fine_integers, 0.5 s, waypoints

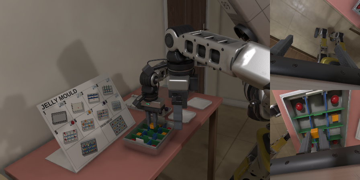R 453 -24 93, -1 -1 -100, 97 -23 0, 19. L 288 282 315, 0 0 -100, 0 -100 0, 110. Base. Camera 211 890 647, 29 -88 -38, -96 -28 -8
45267,-2416,9346,24616,19445,-202,1852,28832,28160,31543,-31406,14,-5,11000,0,0,0

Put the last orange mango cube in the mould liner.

48488,3286,9089,24940,19003,-69,1598,28830,28172,31533,-31421,14,2,11000,21,6,2
